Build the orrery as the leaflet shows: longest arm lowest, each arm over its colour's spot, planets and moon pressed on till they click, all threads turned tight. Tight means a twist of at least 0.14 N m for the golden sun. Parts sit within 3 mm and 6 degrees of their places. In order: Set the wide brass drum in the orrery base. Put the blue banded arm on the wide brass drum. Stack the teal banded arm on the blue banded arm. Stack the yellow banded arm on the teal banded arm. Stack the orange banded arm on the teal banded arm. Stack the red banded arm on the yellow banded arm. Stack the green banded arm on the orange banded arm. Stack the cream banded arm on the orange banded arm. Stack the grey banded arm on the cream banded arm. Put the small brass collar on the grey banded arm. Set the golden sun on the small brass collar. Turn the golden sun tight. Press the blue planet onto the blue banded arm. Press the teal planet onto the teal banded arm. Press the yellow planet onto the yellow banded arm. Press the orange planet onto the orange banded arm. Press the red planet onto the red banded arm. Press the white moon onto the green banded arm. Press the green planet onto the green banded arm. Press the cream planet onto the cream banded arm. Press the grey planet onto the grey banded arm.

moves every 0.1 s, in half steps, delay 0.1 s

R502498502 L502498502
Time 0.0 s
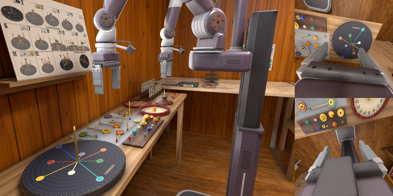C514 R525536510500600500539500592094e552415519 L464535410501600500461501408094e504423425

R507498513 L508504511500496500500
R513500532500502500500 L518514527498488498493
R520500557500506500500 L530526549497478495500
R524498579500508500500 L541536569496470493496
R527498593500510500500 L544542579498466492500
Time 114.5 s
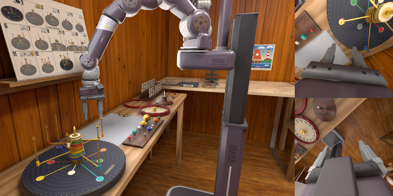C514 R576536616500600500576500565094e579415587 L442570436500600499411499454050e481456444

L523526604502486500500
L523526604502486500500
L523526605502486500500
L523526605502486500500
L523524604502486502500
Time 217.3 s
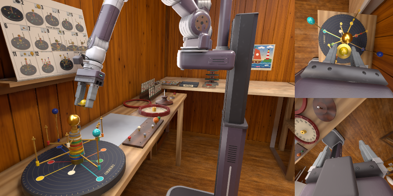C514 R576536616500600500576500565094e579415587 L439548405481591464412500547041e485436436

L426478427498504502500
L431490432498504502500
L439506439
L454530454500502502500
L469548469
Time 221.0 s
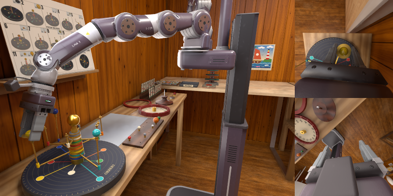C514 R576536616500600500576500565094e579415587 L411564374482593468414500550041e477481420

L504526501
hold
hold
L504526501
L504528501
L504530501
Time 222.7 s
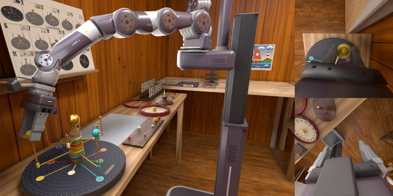C514 R576536616500600500576500565094e579415587 L411564374481592467414500550041e477476420

L510478508495500505500
L507480507496500503500
hold
hold
hold
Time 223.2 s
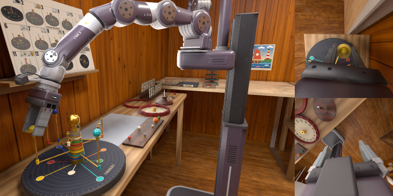C514 R576536616500600500576500565094e579415587 L413561376477590462414499550042e476468422

L499500496502500498500
L497506495505500495512
L499506494
L502502498
hold
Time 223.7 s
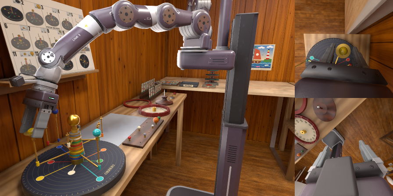C514 R576536616500600500576500565094e579415587 L412562375479591465414500550053e476472421

L502494502
L504476501
L507456503
L515436511502500500500
L525428522502498500500
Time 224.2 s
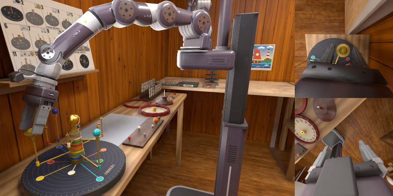C514 R576536616500600500576500565094e579415587 L412557375479591464414500550053e477467421

L538438535504496497500
L553462549505496497500
L565486560507494496500
L575504570507494494500
L581512576507494494500
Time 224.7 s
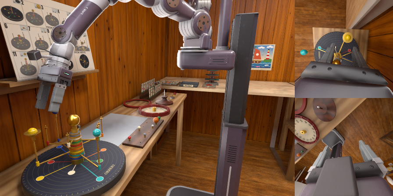C514 R576536616500600500576500565094e579415587 L423545385481593467412499548053e481445425

L583516575509492494500
L583518575509492494500
L581520578509494496500
L579522578509494496500
L579524578509492494500
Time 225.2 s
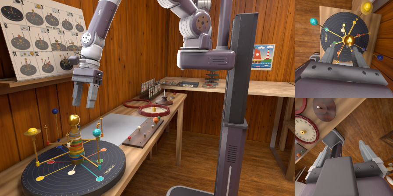C514 R576536616500600500576500565094e579415587 L444549405486595472409499542053e485434433

L577528580509492494500e511496534
Re500502500 L575530581509494496500e514502538
L574532581509494496500
L572532581509494496497
L568534584507494496500
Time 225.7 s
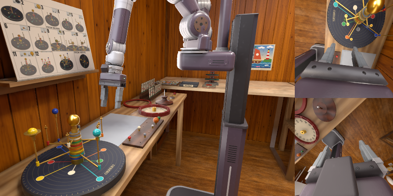C514 R576536616500600500576500565094e579415587 L464556427491597478407500536053e490434444

L566536585507494496500
L564538583509494496500
L562540583509492496500
L558542584510492498500
L556542585510494498500
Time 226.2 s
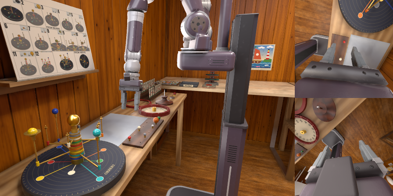C514 R576536616500600500576500565094e579415587 L481566449495599484405500530050e498441458

L556544585509494496500
L556544585509494496497
L552546585510494498500
L552546585510494498500
L552546585510494498500
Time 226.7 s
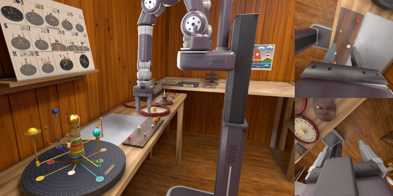C514 R576536616500600500576500565094e579415587 L495578472497599490403500525047e506452474

L550546586510494498500
L550544584512494498500
L548542578510494498497
L539534562508496498500
L527524543507498496500
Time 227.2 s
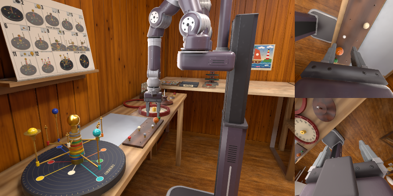C514 R576536616500600500576500565094e579415587 L508590495499600497402499519045e515463490

L515512522
L506504507
hold
hold
hold
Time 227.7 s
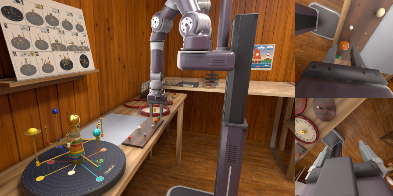C514 R576536616500600500576500565094e579415587 L512593501500600500402500518044e517467494

hold
hold
hold
L499500496
hold
L499500496
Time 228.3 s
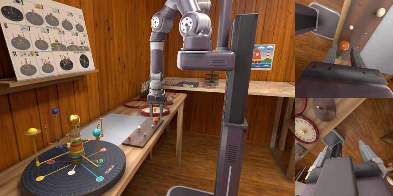C514 R576536616500600500576500565094e579415587 L512593501500600500402500518044e517467494

hold
hold
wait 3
L500514498
L500528500
L500534500
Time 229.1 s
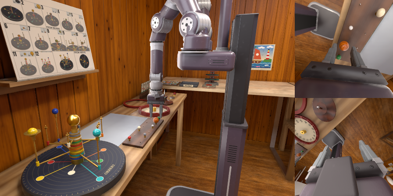C514 R576536616500600500576500565094e579415587 L511595501500600500402500518044e516468494

L500530498
L500520498
L500508498
hold
hold
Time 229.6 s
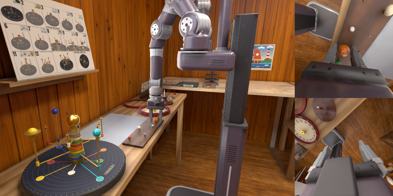C514 R576536616500600500576500565094e579415587 L511601501500600500402501518044e516475494

hold
L500500498500500502460
L500500498500500502460
L502498498500500500490
L502498498500500500490
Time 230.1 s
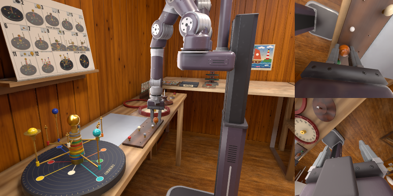C514 R576536616500600500576500565094e579415587 L511601501500600500402500518032e517475494

L500500498500500500490
hold
hold
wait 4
L499496496
L499484496
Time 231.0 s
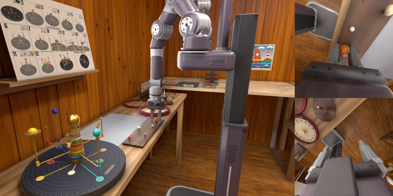C514 R576536616500600500576500565094e579415587 L511601501500600500402500518032e517475494

L497472495
L486470480
L474472460
L459468439
L446462425
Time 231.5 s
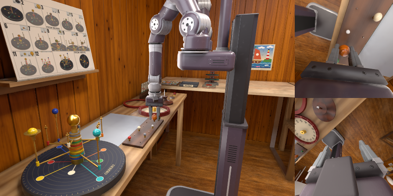C514 R576536616500600500576500565094e579415587 L508595497500600500402500518032e514469490

L441460418
L440458416
L439458419
L439458419
L440458416
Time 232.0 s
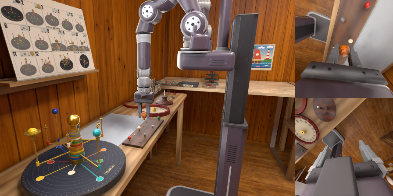C514 R576536616500600500576500565094e579415587 L493584476500600501402500518032e501458472

L440458416
L438458417
L441460418496500501500
L449466431
L458470441
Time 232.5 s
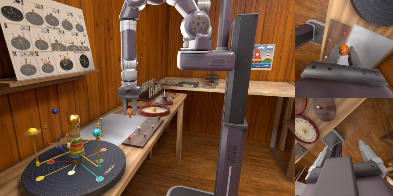C514 R576536616500600500576500565094e579415587 L477573454500600500402500518032e486446454

L461474449
L469478457
L480484469
L482488473
L483488477
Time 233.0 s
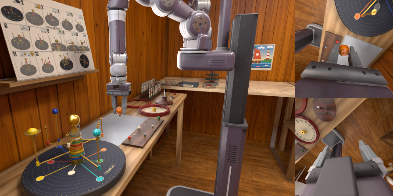C514 R576536616500600500576500565094e579415587 L468567442500600499402500518032e477440444

Re499504494 L482486479e508494488
L482486479e516496489
Re500504488 L483486475e522494487
L477480466
L457462449
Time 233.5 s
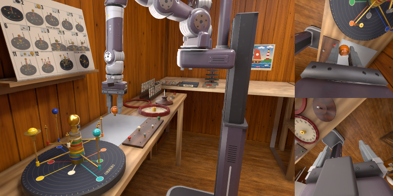C514 R576536616500600500576500565094e579415587 L464565435498600497402499518032e478439440

L449458441
L463470446
L476482464
L491492484
hold
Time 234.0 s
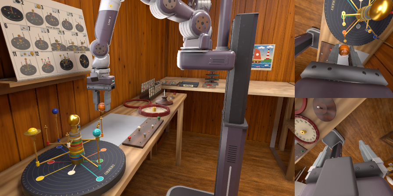C514 R576536616500600500576500565094e579415588 L454557423500600500402500518032e481436433

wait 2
L502498500
hold
L502498500
L504498501
hold
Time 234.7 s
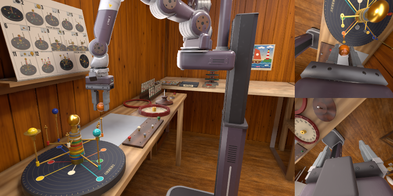C514 R576536616500600500576500565094e579415588 L453557423500600500402500518032e481436432

hold
hold
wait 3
L500504490
L498510482
L499510486
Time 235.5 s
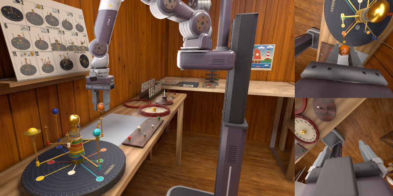C514 R576536616500600500576500565094e579415588 L454557422500600500402500518032e481437432

L501508494
L502510498
L502510500
hold
L504502497498500502500
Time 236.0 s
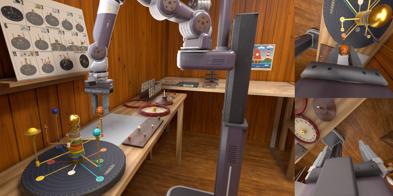C514 R576536616500600500576500565094e579415588 L453561420500600500402500518032e480440430

L506506499495500505500
L507510503493500506500
L505512505495500505500
L503514504
L500514500498500502500
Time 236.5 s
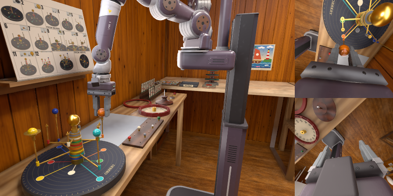C514 R576536616500600500576500565094e579415588 L454563421497600496402498518032e480440431

L500516498
L500520498
L500522498
hold
hold
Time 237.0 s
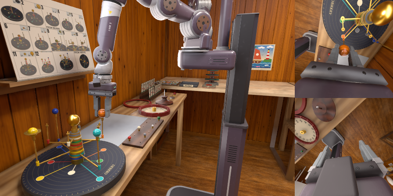C514 R577536616500600500576500565094e579415588 L454563421495600495402496518032e479441432

L499506494504500497500
L497492495507500494500
L494488493509500492500
L494486491509500492500
L496486493505500497500
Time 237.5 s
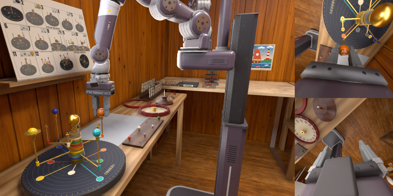C514 R576536616500600500576500565094e579415587 L454562420500600499402500518032e480440430

L499486496504500497500
L500490498
hold
hold
L502502502497500505500
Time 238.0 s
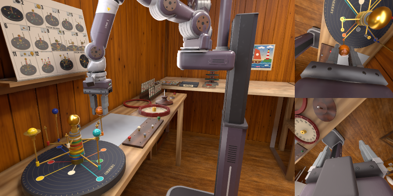C514 R576536616500600500576500565094e579415587 L453560419503600503402502518032e481440429

L505508503495500505512
L505506503497500505500
L504502501498500502500
hold
L502496500
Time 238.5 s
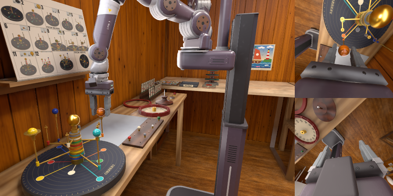C514 R576536616500600500576500565094e579415588 L453561420499600500402500518044e480440430

L502480502
L503464505
L505462515498502500500
L508472531496504501500
L508490551494506501500
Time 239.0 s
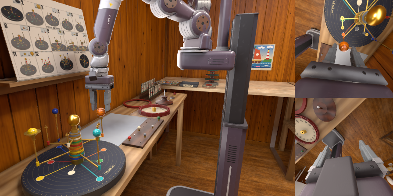C514 R576536616500600500576500565094e579415588 L454556421499600499402499518044e482435432

L512508567490508502497
L519520565490508502500
L524524560492508502500
L531526553492508502496
L537528540492506502500
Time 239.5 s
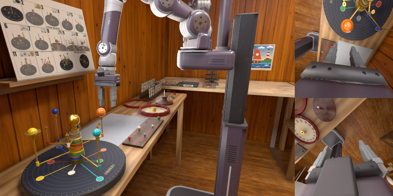C514 R576536616500600500576500565094e579415588 L457558437498600491403500525041e480434445

L541530531495506503500
L539526523496506503500
L534520516496504501500
L533522510496502501495
L535532509496504501500
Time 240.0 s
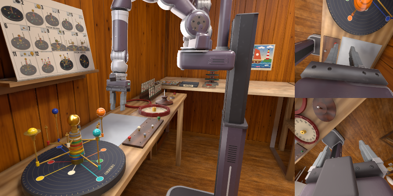C514 R576536616500600500576500565094e579415588 L466565445495599485405500531037e481439454

L539548511496504501496
L541568512496504501500
L535584511496504501500
Re500500502 L524590507e531594512
L515580503498502502500
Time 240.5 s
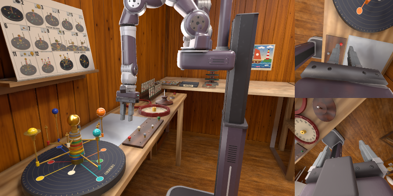C514 R576536616500600500576500565094e579415588 L475581449493598481406500534028e486455459

L508562500
L504538499
hold
hold
hold
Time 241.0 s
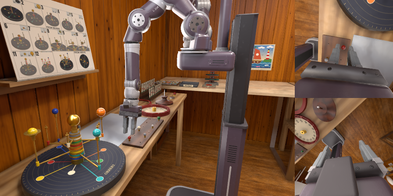C514 R576536616500600500576500565094e579415588 L477595449492598480406500535028e490470460

L502500498
hold
hold
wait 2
L502512500
L502528498
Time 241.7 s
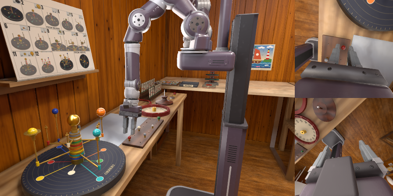C514 R576536616500600500576500565094e579415588 L477595449492598480406499535028e490470460

L502534498
L500530498
L500518500
L502508500
hold
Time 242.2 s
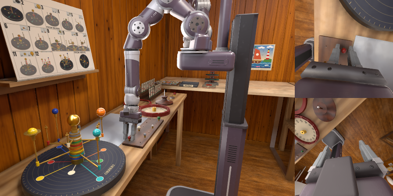C514 R576536616500600500576500565094e579415588 L477603449492598480406500535028e490477460

hold
hold
L500498498500500500472
hold
hold
hold
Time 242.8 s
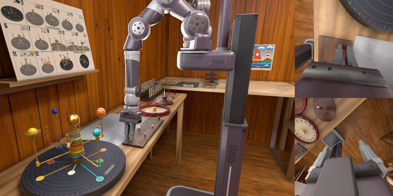C514 R576536616500600500576500565094e579415588 L477603449492598480406500535014e490478460

L502498500
L502484500
L497470496
L482462489500504500500
L462456483500508500500
L442446475500510498500
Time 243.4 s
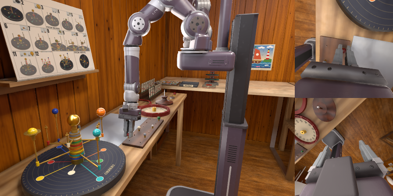C514 R576536616500600500576500565094e579415588 L475598448492598480407499536014e490472459

L429438470500512498500
L424434468500514500500
L422434467500516500500
L423434464500516500500
L425436460498516500500
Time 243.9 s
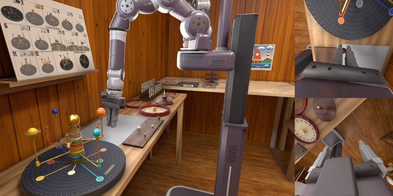C514 R576536616500600500576500565094e579415588 L456581441490598482412500547014e477457452

L425440454498516500500
L427446450500516502500
L425450444500516502500
L426450435498518500500
L430456428498520500500
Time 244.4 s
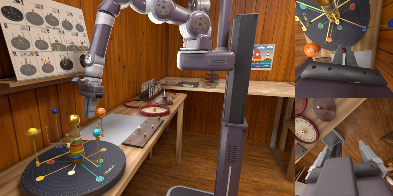C514 R576536616500600500576500565094e579415588 L436566428487598483420500560014e474447443

L434464424500520502500
L437468421500518502500
L441470422498518500500
L452480432498516500500
L463492448498512502500
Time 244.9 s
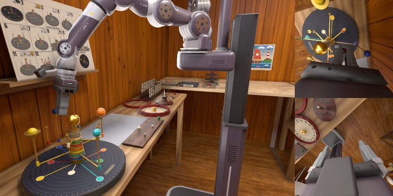C514 R576536616500600500576500565094e579415588 L418556408485598486431500573014e475453432

L477510468498508502500
L491522486
L497518495
hold
hold
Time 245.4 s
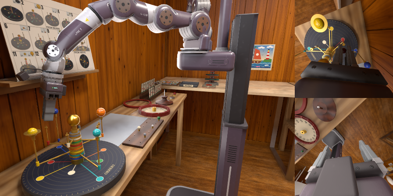C514 R576536616500600500576500565094e579415588 L411559400484598487436500577014e474463428

L504498501
hold
hold
hold
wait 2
L494502493
